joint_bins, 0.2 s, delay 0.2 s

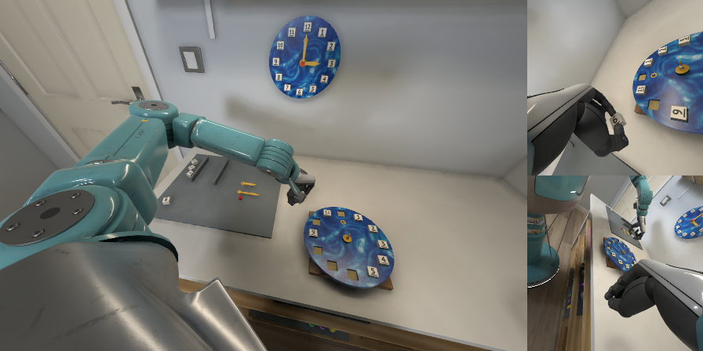R joints 87 58 -71 91 115 -78 -60, 502 -261 143, 0 0 -100, 0 100 0, 0, tips 11 43 121, 22 48 125, 3 51 126. L joints 98 66 -100 128 47 -66 71, 486 253 84, -1 1 -100, -100 5 1, 8, tips 18 -30 107, 18 -62 108, 6 -44 63. Torso joints 241. Base. Head 47 41. Camera 153 62 503, 52 55 -66, 73 -68 0

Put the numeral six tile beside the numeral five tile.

128 128 128 128 128 128 128 0 128 128 128 128 128 128 128 128 128 122 74 135 118 140 75 189 0 128 128 128 128 128 128 128 128 128 127 128 128 128 128 128
